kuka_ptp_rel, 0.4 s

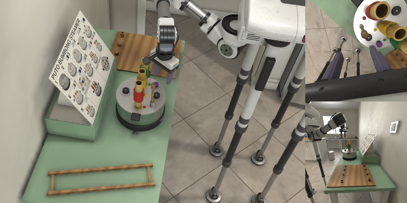R joints 27 111 -68 122 -60 96 45, 511 232 321, 0 0 -100, 83 -56 0, 58. Torso joints 626. Base. Camera 437 1314 1481, 6 -63 -77, -99 -16 5

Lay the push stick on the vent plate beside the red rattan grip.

PTP_REL {A1 -0.91, A2 1.98, A3 6.94, A4 7.32, A5 6.59, A6 -0.82, A7 10.27}
GRIP(70.3)
